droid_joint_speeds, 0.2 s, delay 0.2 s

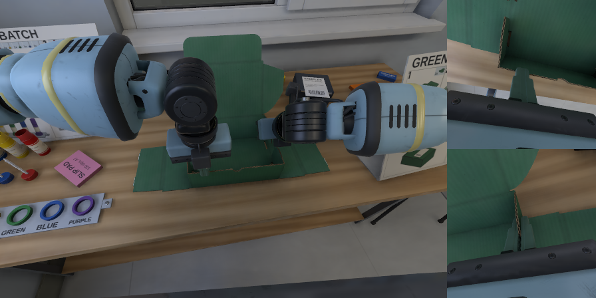R joints 125 41 -106 116 43 -68 85, 587 -159 811, 65 4 -76, 6 -100 0, 2. L joints 130 19 -97 108 94 -84 93, 443 25 844, 2 -1 -100, 8 -100 1, 0. Torso joints 312. Base. Camera 217 -5 1206, 62 -4 -79, -6 -100 0

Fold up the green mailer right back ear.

[0.04, -0.05, 0.05, -0.17, 0.54, -0.05, -0.30, 0.97, 0.00, 0.00, 0.00, 0.00, 0.00, 0.00, 0.00, 1.00, 0.000, 0.000, 0.000, 0.00]
